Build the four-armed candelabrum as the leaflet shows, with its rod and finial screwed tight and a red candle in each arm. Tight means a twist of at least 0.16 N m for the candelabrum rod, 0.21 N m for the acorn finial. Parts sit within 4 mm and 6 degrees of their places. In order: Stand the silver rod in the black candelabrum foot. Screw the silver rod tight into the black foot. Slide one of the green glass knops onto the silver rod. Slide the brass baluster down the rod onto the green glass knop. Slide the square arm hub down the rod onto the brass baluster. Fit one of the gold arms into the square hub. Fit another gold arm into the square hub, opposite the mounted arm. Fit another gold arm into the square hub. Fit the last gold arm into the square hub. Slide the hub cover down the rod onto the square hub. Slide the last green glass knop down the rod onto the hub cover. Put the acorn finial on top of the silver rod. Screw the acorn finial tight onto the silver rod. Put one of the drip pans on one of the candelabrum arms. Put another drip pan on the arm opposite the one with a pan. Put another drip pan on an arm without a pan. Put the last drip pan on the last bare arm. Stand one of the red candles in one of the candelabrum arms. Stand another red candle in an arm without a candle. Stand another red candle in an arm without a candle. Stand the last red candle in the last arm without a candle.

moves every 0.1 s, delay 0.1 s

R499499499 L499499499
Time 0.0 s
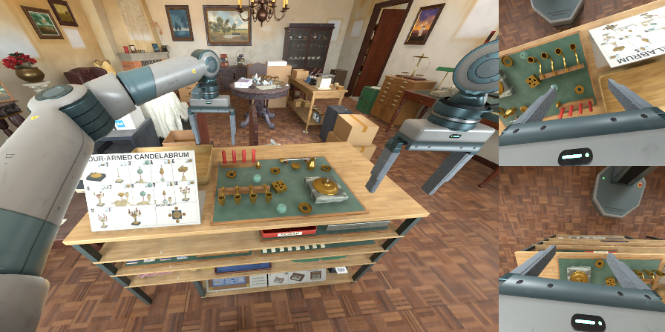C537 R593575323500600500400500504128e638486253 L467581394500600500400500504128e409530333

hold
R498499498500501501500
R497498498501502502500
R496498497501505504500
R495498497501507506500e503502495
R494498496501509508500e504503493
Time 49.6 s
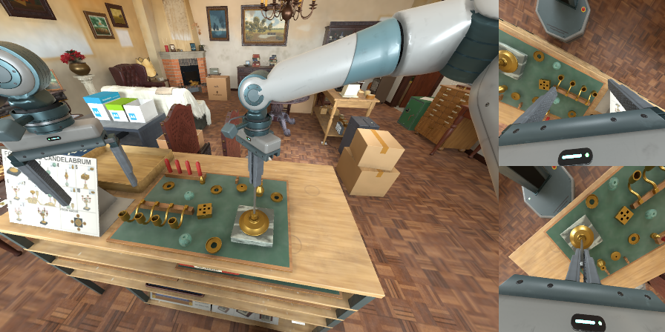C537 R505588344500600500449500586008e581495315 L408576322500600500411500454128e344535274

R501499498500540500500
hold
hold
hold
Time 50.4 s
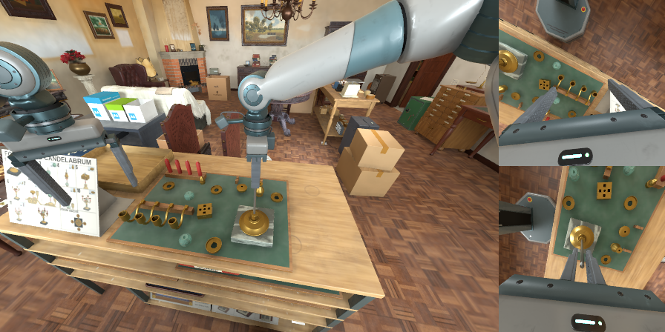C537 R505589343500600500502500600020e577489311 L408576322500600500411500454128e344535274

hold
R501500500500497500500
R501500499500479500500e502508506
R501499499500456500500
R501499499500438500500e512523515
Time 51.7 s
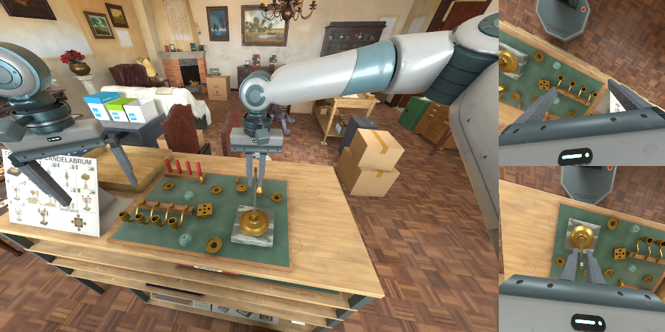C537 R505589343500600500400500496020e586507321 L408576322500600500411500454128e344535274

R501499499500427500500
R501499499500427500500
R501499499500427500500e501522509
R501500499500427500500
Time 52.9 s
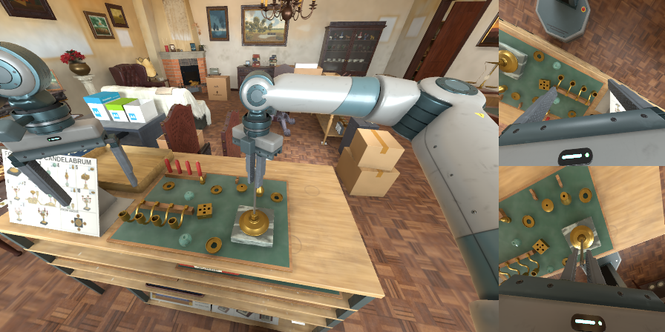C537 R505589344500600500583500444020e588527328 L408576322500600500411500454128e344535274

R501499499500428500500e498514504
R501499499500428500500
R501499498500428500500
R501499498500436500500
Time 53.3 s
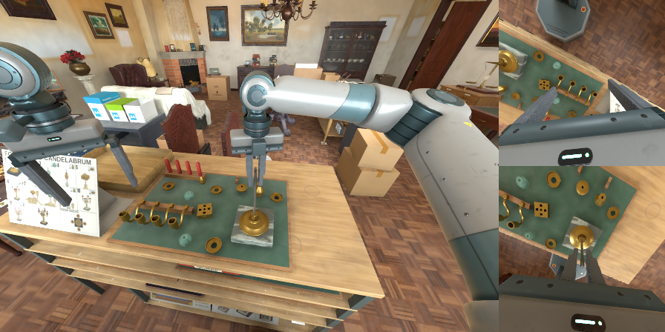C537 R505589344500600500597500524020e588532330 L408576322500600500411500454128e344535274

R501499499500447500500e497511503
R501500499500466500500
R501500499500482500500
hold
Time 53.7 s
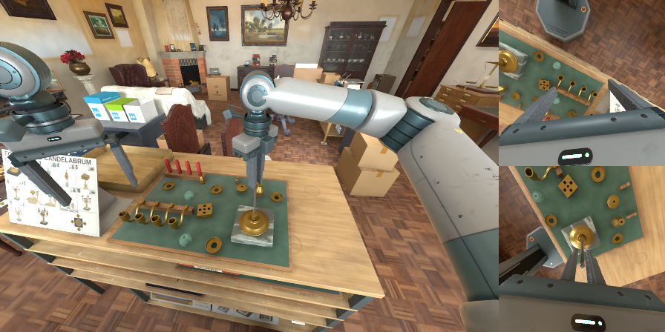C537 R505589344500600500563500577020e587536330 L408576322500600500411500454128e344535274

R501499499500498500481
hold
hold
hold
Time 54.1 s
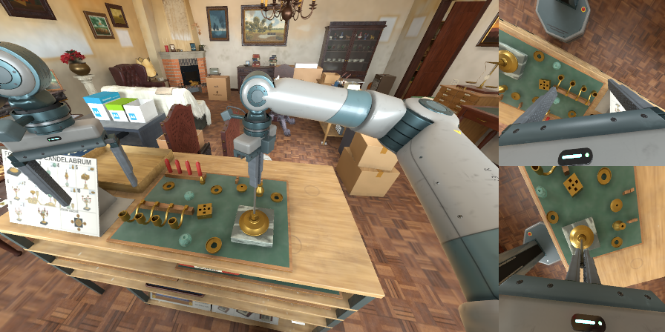C537 R505589344500600500558500581008e587536331 L408576322500600500411500454128e344535274

R501499498500503500500
R501499498500520500500
R501499498500541500500e501491498
R501499498500558500500
R501499498500566500500
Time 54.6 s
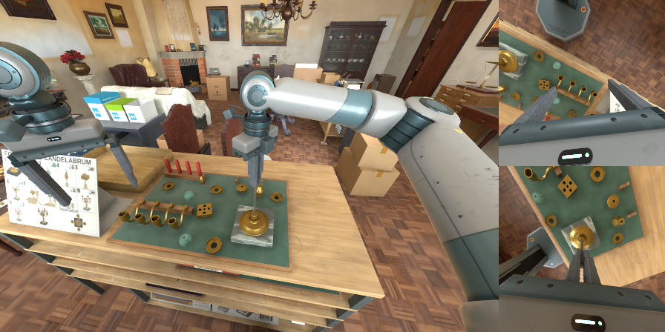C537 R505589344500600500572500569008e587535330 L408576322500600500411500454128e344535274

R501499498500568500500
R501499498500569500500e499487497
R501499498500569500500
R501499498500569500500
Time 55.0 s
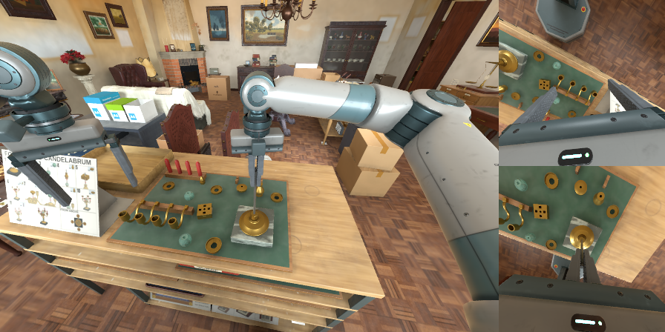C537 R505589343500600500600500500008e588531329 L408576322500600500411500454128e344535274

R501499498500568500500e499484496
R501499498500568499500
R501499498500568499500
R501499498500569499500e497483495
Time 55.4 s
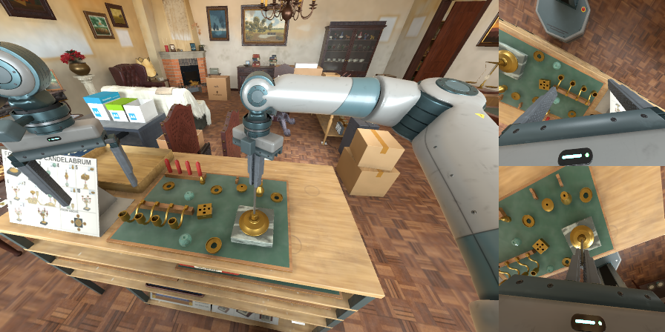C537 R504589344500600500571500429008e588526328 L408576322500600500411500454128e344535274

R501499498500569499500
R501499498500569499500
R501499498500569499500e496482495
R501499498500568499500
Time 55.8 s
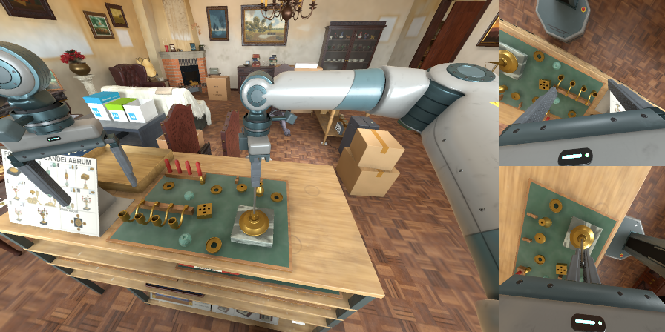C537 R504589344500600500500500400008e588520326 L408576322500600500411500454128e344535274

R501499498500568499500e495481494
R501499498500568500500
R501499498500569500500e494479492
R501499498500569500500
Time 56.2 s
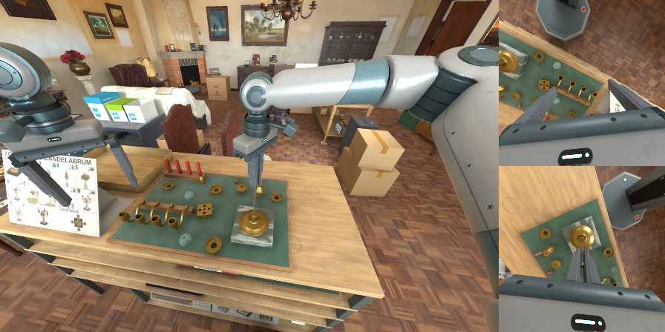C537 R504589344500600500429500429008e587514324 L408577322500600500411500454128e343535274

R501499498500569500500
R501499498500569500500e491479491
R501499498500569500500
R501499499500566500500e490477490
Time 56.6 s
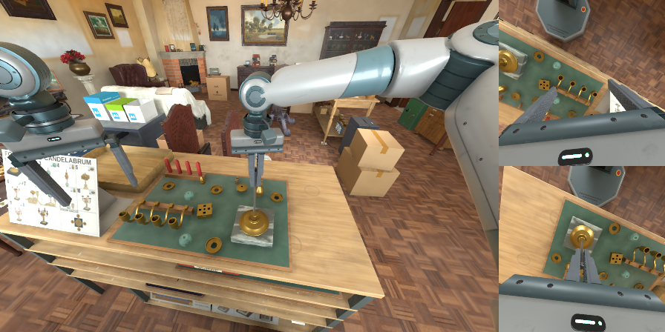C537 R505589344500600500400500500008e585507321 L408576322500600500411500454128e343535274

R501499499500549500500
R501499499500528500500
hold
hold
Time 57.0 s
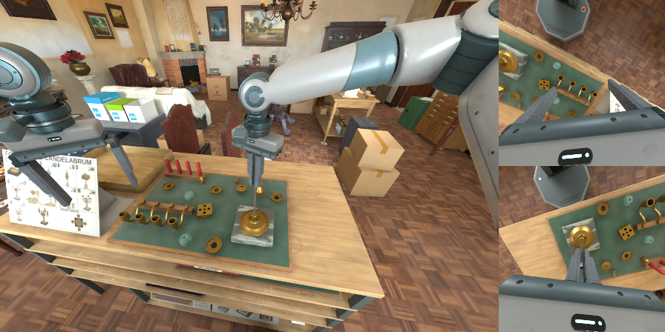C537 R505589344500600500418500557008e583501318 L408576322500600500411500454128e344535274

hold
hold
R502499499500500500538
hold
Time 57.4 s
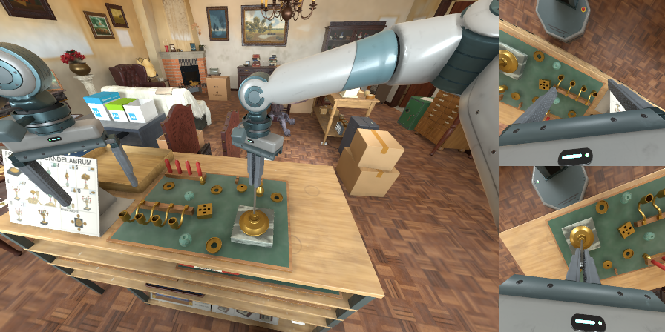C537 R504589344500600500419500559008e583501318 L408577322500600500411500454128e344535274

hold
hold
R501500499504499498500
R501502499511496493500
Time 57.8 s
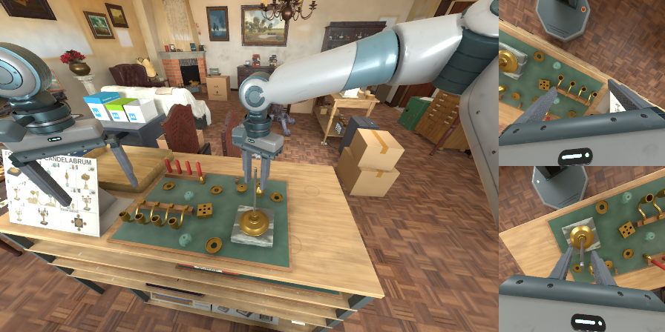C537 R505589344500600500419500559046e583501318 L408577322500600500411500454128e344535274

R501503500518493489500
R501503500523491487500
R501505500525490486500
R502509500525490486500
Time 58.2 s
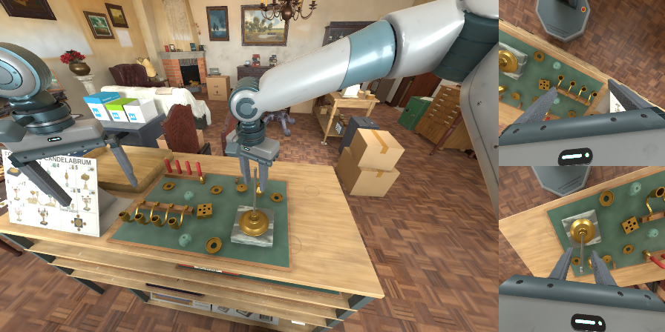C537 R505590344509598516416499554046e576494315 L408577322500600500411500454128e344535274

R502514501523489487500e453482490
R502521501519489489500e455491495
R501529500515489492500
R501536499511489495500
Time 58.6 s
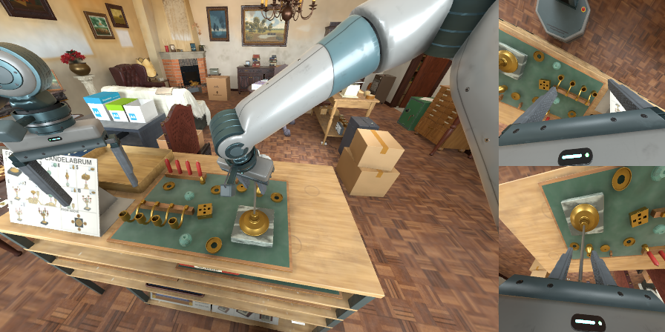C537 R505595345520588543410499543046e562488312 L409577322500600500411500454128e344535275

R501545499507488497500
R501554499503487499500
R501558499501488499500e486540525
R501553498500491500500e495547528
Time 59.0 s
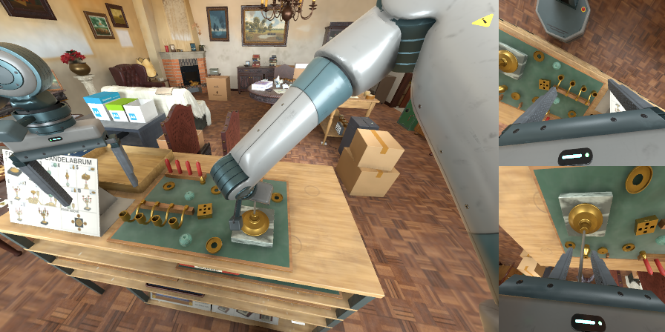C537 R505609345518582554405500531046e554494316 L409577322500600500411500454128e344535275

R500544498500494500500e505553529
R500536498e513554528
R501527498e512546522
R502516499
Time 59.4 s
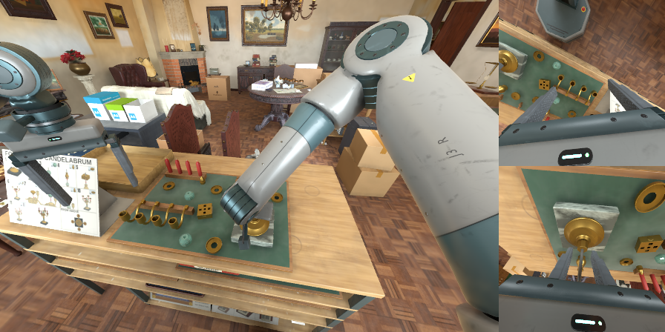C537 R505625345513582556403501522046e554510325 L409576322500600500411500454128e344535274

hold
hold
hold
hold
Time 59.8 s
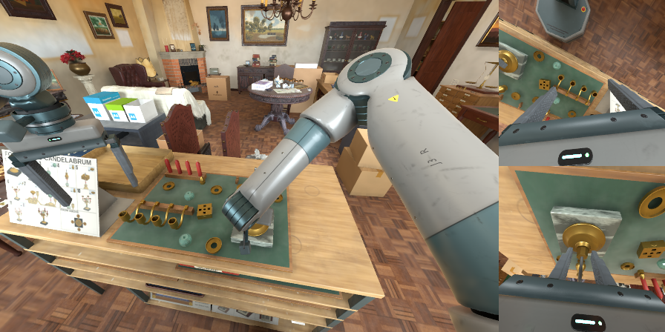C537 R505629345513582556402500522046e555517328 L409577322500600500411500454128e344535274

R501499499
hold
hold
hold
R501490499
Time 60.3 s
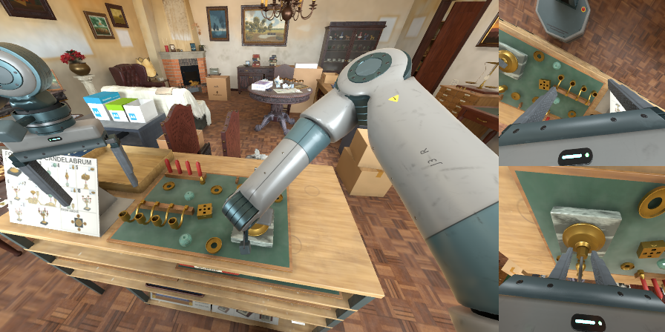C537 R505629345513582556403500522046e556517329 L409577322500600500411500454128e344535274

R501470499
R501451499
R501439499e518454478
R501436498e518452474
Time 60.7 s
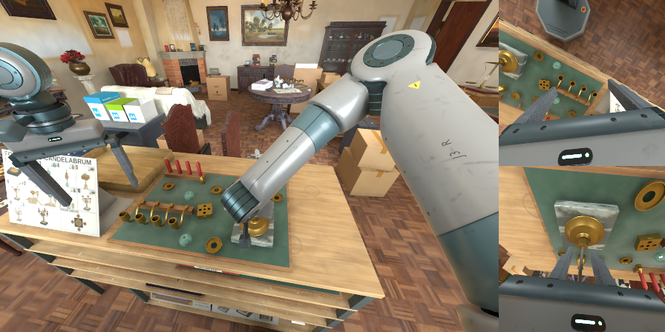C537 R505619345513582556402500522046e558511326 L409577322500600500411500454128e344535274

R501435499e519454472
R500435499e520458472
R501435500e520462472
R501445499e517469476
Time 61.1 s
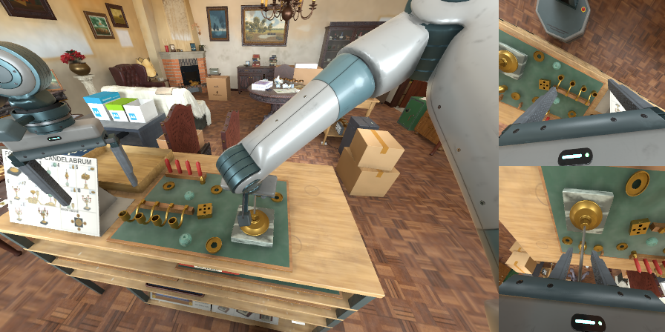C537 R505598345513582556402500522046e565495317 L409576322500600500411500454128e344535275

R501464499
hold
hold
hold
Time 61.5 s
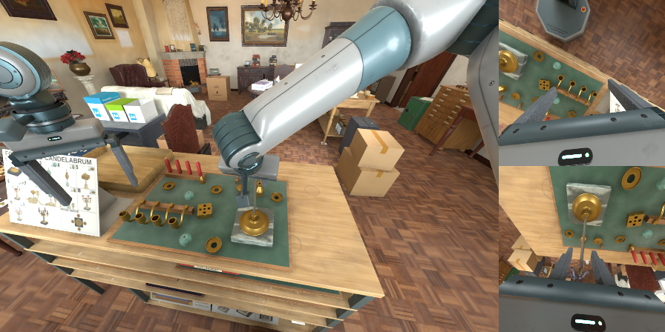C537 R505586345513582556402500522046e569487311 L409576322500600500411500454128e344535275

hold
hold
hold
R501499498501500500475
hold
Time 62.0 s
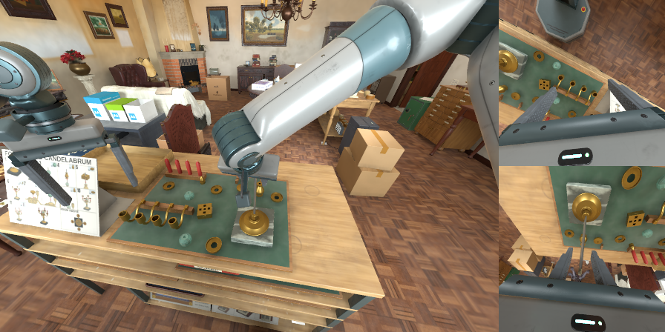C537 R505586345513582556403500522046e569487311 L409576322500600500411500454128e344535275

R501499499
hold
R501500499497493500500
R500501499493478499500
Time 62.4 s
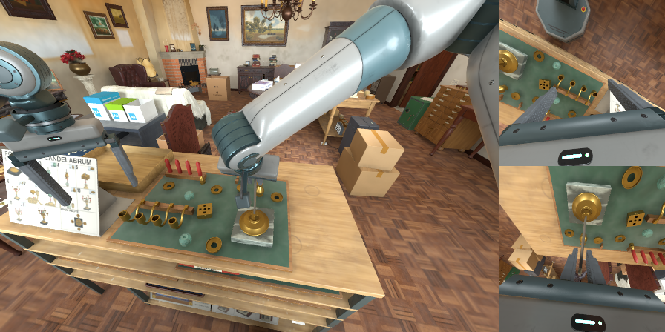C537 R505586345513582556402500522021e569487311 L409576322500600500411500454128e344535275

R500501499488464497500
R501501498486456496500
R500501498485453496500e556525503
R499501497486452495500
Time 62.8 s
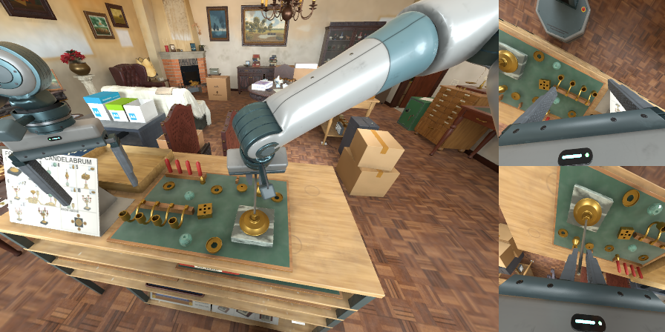C537 R505587345499587549401504490021e582491312 L409576322500600500411500454128e344535275

R499501498487452494500
R499501497488452493500
R500501498489452491500
R501502498490452489500
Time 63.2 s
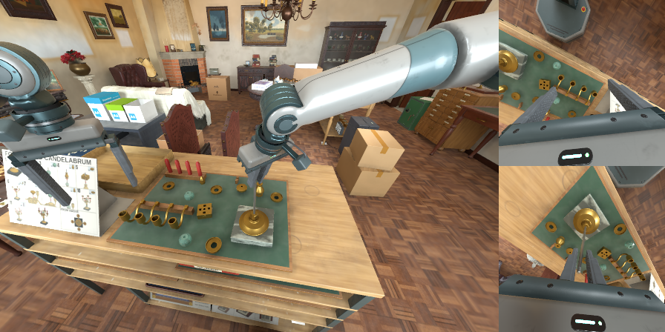C537 R504588344484594529421505439021e596500313 L408576322500600500411500454128e343535274

R501502498491452487500e490520516
R501501497493452486500
R502501497494452486500
R502501497495452485500
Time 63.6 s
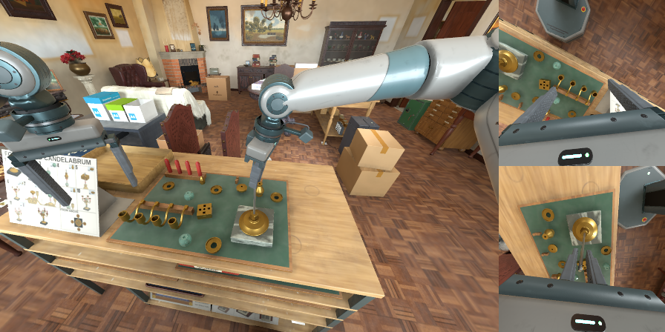C537 R504588344487599509464504407021e595508318 L408576322500600500411500454128e343535274

R503501498496459487500
R502500499497473492500
hold
hold
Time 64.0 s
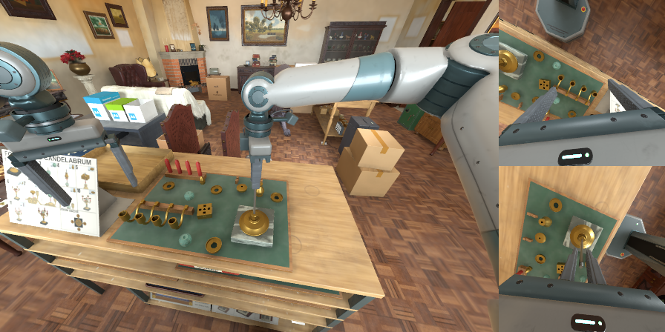C537 R504589343499600500512500401021e587512323 L408576322500600500411500454128e344535274

hold
hold
hold
R500499499500500500479
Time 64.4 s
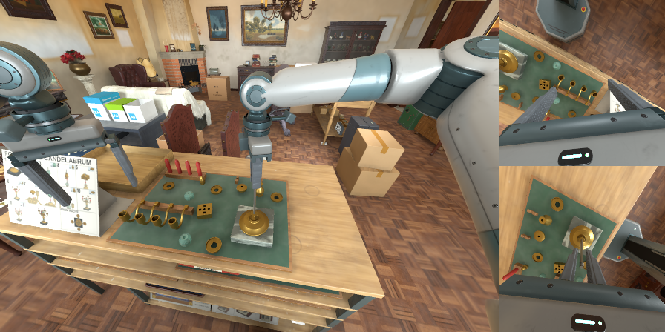C537 R505589344500600500515500401021e587512323 L408576322500600500411500454128e344535274

R500499499
hold
hold
R500499498500503500500e497496499
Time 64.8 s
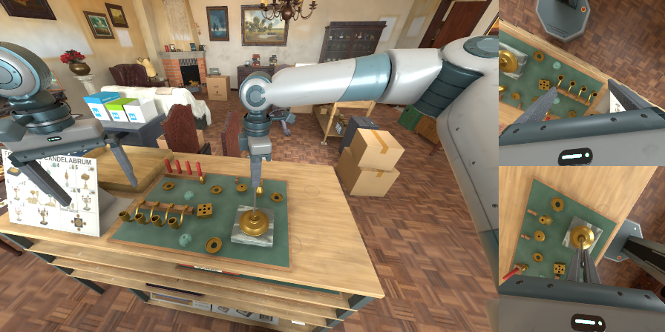C537 R504589344500600500515500401008e587512323 L408576322500600500411500454128e344535274

R500499498500521500500
R500499498500541500500
R501499498500557500500e493482493
R501499498500563500500
